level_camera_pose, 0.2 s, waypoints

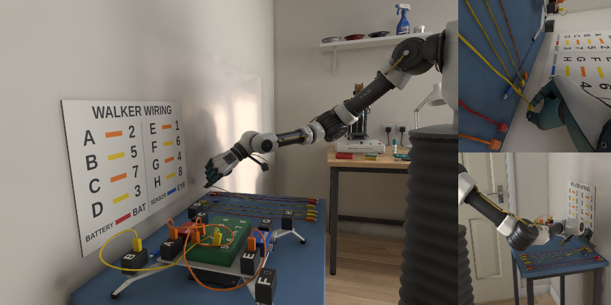R -82 266 933, -66 70 26, -41 -4 -91, 1, tips 15 35 124, 16 58 126, 7 44 63, -10 42 56, -22 41 51. Base. Camera 324, -1 16 99, 100 4 0
R480566483434570526459496409001t500500500i500500500m500500500r500500500l500500500 B500500500

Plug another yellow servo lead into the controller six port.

R478556477439575525452490413000t501508498i501492498l501500500 B499500500
